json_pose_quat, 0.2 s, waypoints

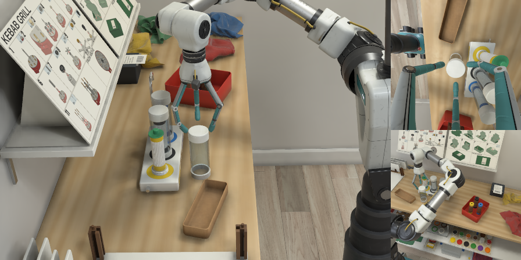R 517 -31 173, 0 0 -100, 90 -43 0, 65, tips 0 -39 200, 34 19 199, -34 19 199. Base. Camera 401 1331 1042, 8 -84 -54, -100 -6 -5
{"arm": {"position": [0.517, -0.031, 0.173], "rotation": [0.001, -0.845, -0.534, -0.001], "gripper": 0.065, "thumb": [0.000, -0.039, 0.200], "index": [0.034, 0.019, 0.199], "middle": [-0.034, 0.019, 0.199]}, "base": [0.000, 0.000, 0.000]}

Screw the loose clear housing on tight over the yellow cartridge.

{"arm": {"position": [0.517, -0.031, 0.148], "rotation": [0.001, -0.846, -0.533, -0.002], "gripper": 0.066}}
